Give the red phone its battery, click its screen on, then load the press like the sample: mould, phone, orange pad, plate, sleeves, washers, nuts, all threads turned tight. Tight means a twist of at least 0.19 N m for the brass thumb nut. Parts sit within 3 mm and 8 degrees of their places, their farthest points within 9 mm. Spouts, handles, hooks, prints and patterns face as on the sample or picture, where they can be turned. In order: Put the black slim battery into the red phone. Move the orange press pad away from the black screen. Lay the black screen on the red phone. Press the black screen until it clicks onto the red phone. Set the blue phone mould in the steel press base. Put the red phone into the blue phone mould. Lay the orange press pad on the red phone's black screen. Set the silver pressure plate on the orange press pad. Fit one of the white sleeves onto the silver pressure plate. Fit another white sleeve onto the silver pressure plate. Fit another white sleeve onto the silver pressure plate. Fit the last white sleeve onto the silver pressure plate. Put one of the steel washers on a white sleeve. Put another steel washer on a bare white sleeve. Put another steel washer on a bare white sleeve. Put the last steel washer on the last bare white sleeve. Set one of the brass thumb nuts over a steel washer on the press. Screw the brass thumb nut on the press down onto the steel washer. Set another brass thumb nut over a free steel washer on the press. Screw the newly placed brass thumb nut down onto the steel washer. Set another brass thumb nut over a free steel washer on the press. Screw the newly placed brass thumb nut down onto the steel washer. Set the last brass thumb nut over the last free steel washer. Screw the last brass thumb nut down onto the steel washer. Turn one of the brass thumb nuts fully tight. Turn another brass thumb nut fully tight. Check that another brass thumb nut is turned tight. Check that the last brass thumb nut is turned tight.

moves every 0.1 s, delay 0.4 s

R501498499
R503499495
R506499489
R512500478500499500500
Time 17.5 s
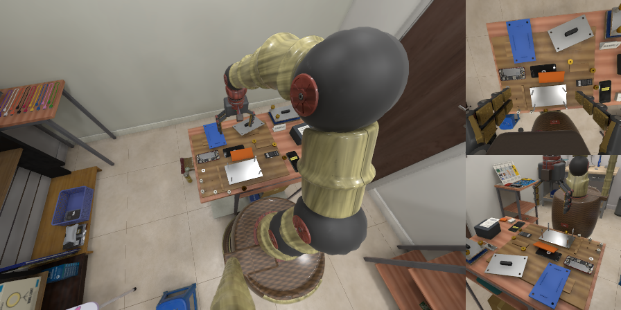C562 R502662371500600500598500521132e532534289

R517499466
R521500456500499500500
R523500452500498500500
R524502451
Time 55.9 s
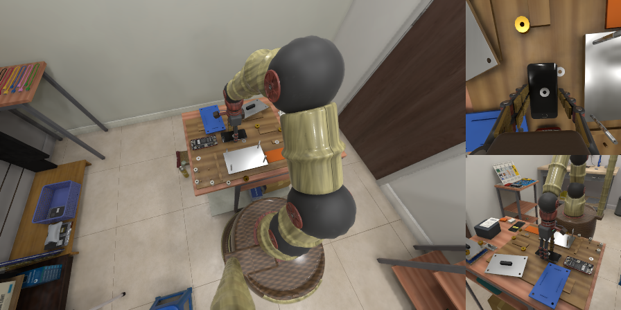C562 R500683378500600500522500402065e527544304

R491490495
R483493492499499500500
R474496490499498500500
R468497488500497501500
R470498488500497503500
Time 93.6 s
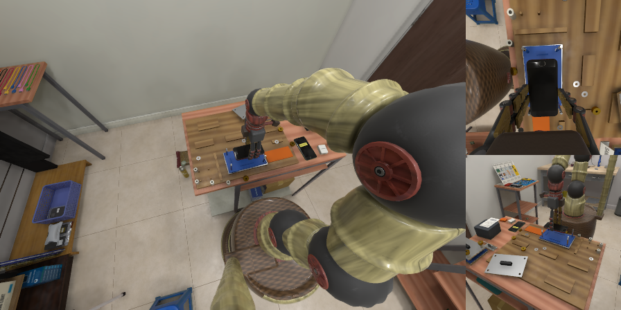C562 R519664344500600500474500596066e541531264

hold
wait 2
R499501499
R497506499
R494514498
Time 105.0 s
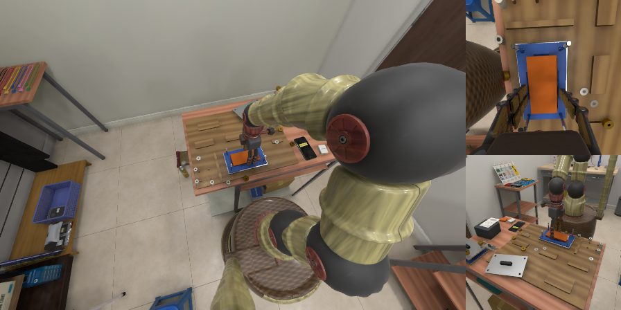C562 R518677344500600500474500597073e539533274

R506484546497495500500
R506494554496494500465
R507498555496494500500
R507499554497495500500
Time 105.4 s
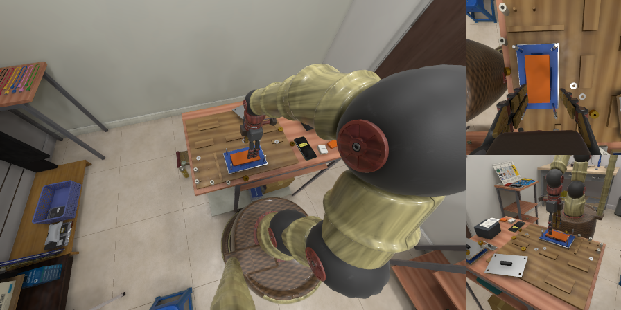C562 R518666350500600499472501596070e540532271

R507498554498495500500
R506498554498494500500
R507499554497494499500
R507499554497494499500
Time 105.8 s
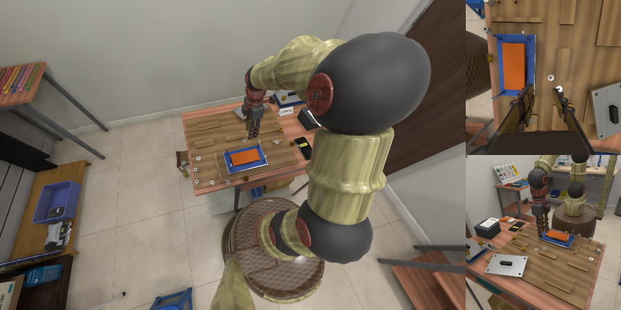C562 R521664371500600493464507593037e537535288

R506499554497494500500
R506499554498494500500
R506499554498495499500
R506499552498495499500
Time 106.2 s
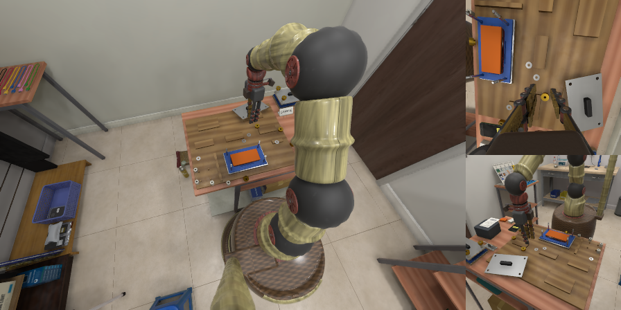C562 R523663394502599487457512589032e536543309

R505500547498495499500
R504504535499496500500
R503510521500497500500
R502513508
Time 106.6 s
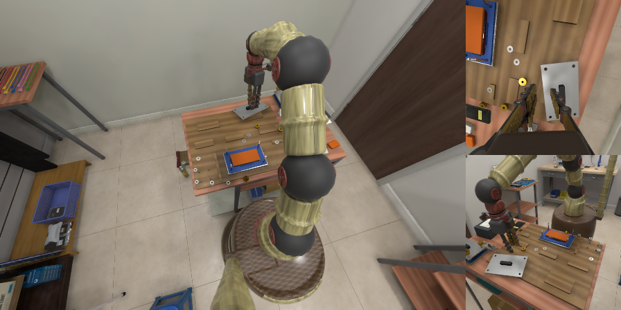C562 R525663417504598482450517585032e535555328

R501513500
R500508498
R500503498
hold
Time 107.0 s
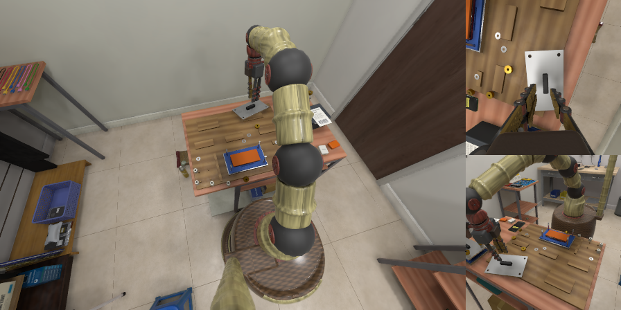C562 R526667429505598480445519581032e535569341

hold
hold
hold
hold
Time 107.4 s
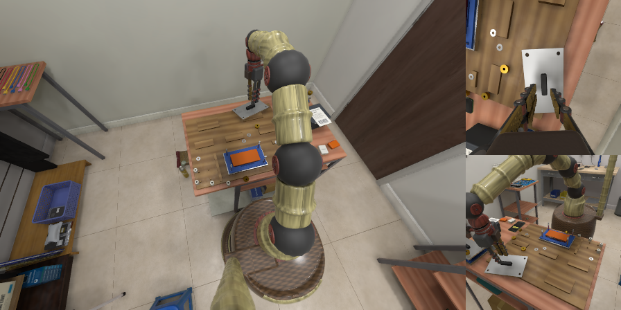C562 R526670430505598481445519582032e534570343

hold
R500498498
hold
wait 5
R500504498
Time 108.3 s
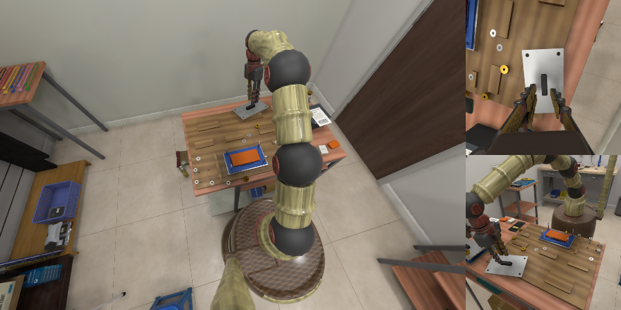C562 R526670429505598481445519582032e534570342

R499510498
R499516496
R500518496
R500517495
R501512496
R501505497
hold
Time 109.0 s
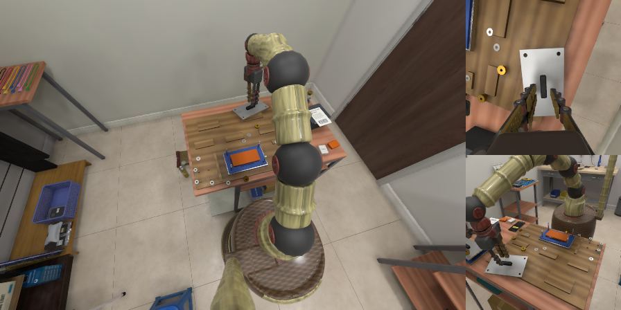C562 R526674429505598481445519582032e534571343

R500499499
R500499499500500500476
hold
hold
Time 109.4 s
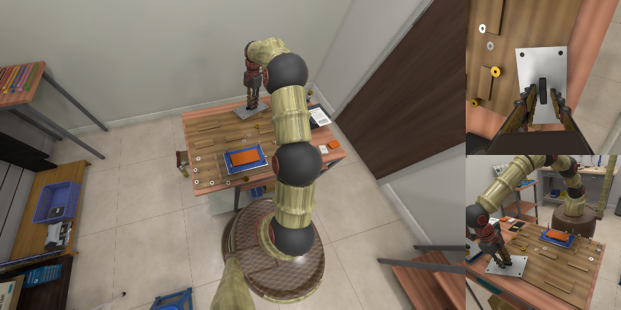C562 R526680428505598481445519582032e534572344

hold
hold
hold
hold
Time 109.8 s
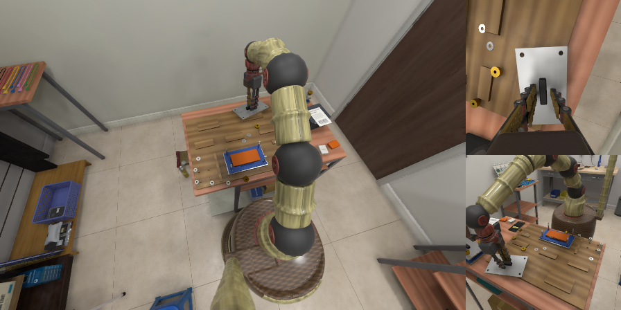C562 R526680428505598481445519582032e534572344

hold
hold
hold
hold
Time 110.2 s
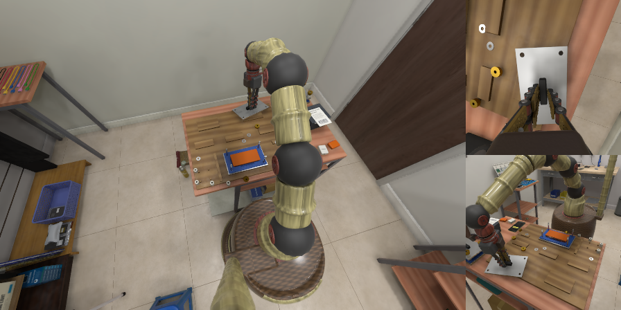C562 R526680428505598481445519582016e534572344

hold
hold
hold
R501491499
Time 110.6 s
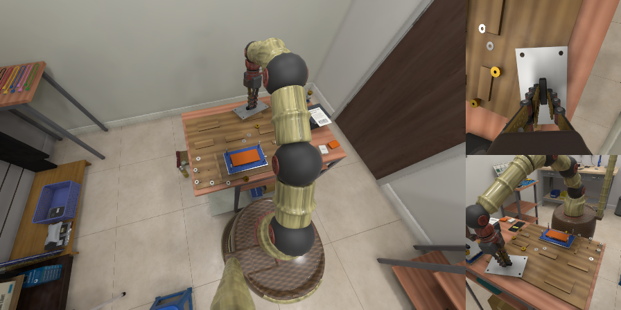C562 R526680428505598481445519582016e534572344

R501482498
R500466495501501500500
R499455489
R497454476502503500500
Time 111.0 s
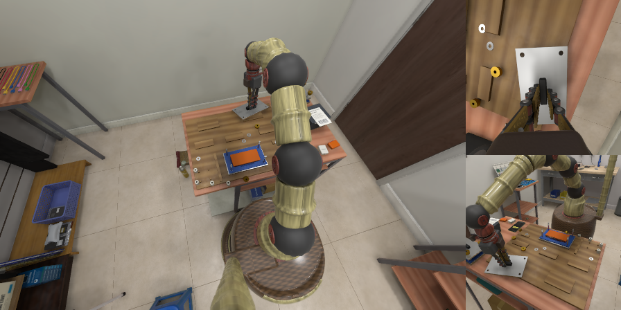C562 R526680428505598481445519582015e534572344

R495463462502504501500
R493477451502505501500
R492488447503506501500
R492496445503506501500
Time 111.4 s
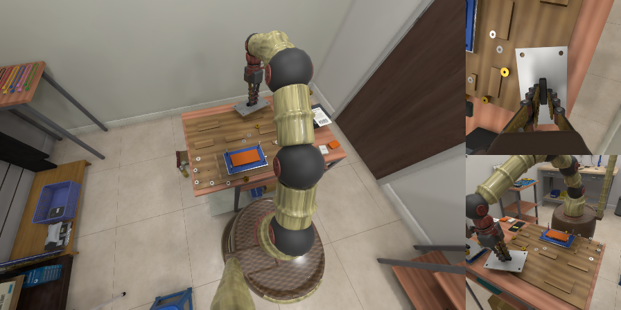C562 R526669425505598482446518582015e534566338

R493497445503506501500
R493497445503507501500
R493498444503507500500
R493498444503506500500
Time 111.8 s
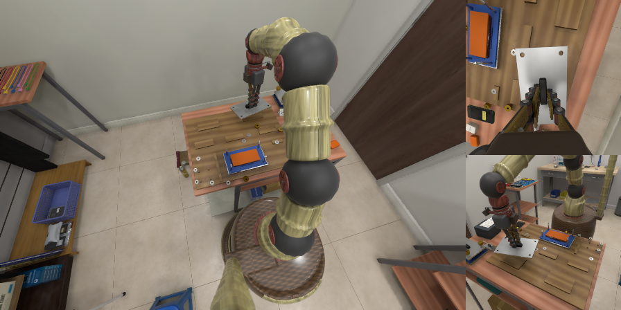C562 R523659408503599486452513587015e535550321

R493498444503506501500
R493497445503506501500
R494497446502506500500
R494497450502505500500
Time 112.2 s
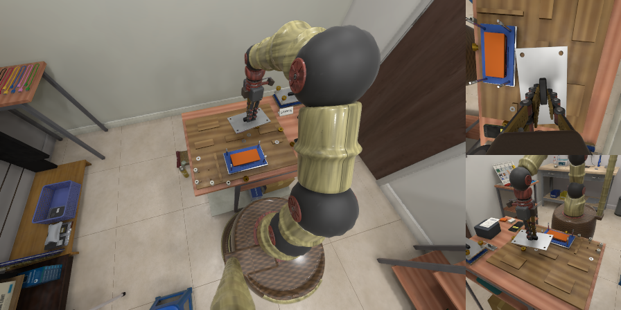C562 R520659385501600492461508592015e536539300

R495499456502505500500
R497501470
R499503485500502501500
R500503496
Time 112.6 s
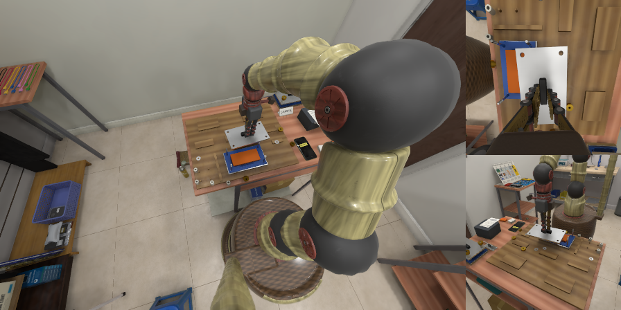C562 R517659363500600498469502595015e538533279

Re499494505
hold
hold
hold
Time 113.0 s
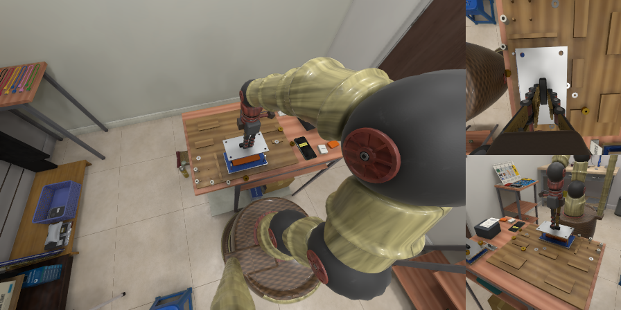C562 R515660351500600500473500596015e540531269

hold
hold
hold
hold
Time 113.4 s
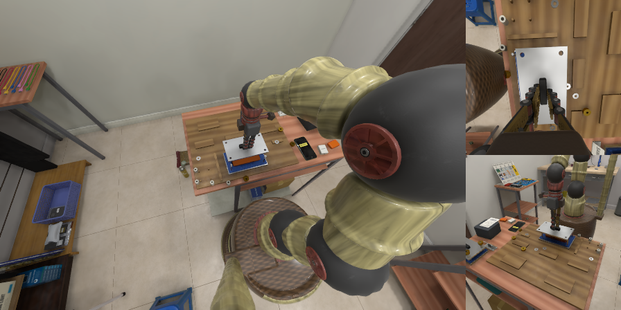C562 R515661350500600500474500596015e540531269

hold
hold
hold
R502498500
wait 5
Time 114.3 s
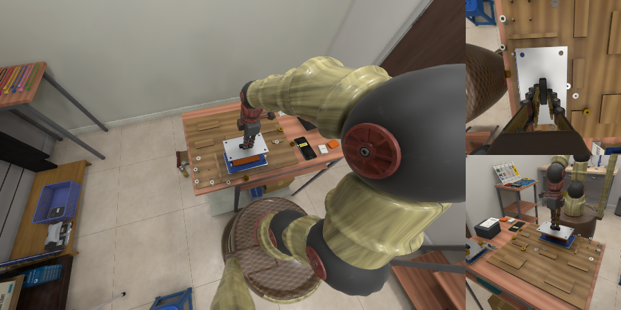C562 R515661350500600500474500596015e540531269

hold
R501498497
R501498495
R502498491
R502498488
R502498487
R502498488
R502499492
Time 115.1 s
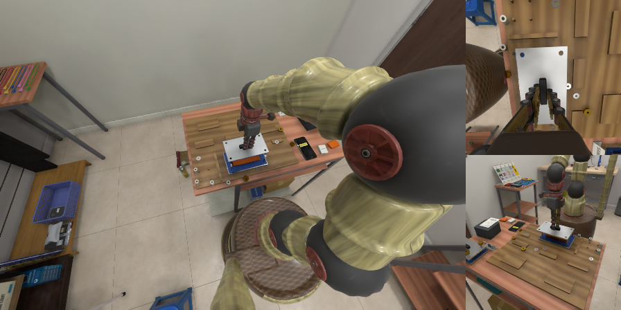C562 R515661349500600500474500596015e540531268

R501499496
R501500498
R501501499
R501501499
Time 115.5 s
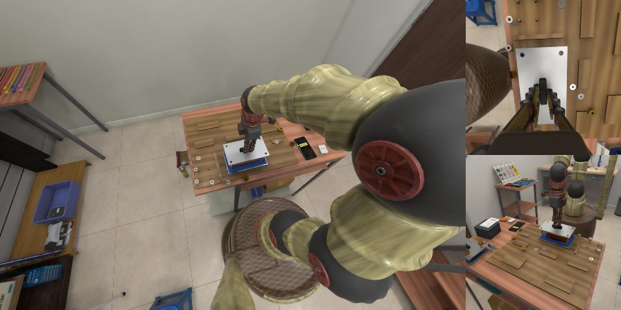C562 R516661345500600500474500596015e541530264

R501501499
R501500499
R501500499
hold
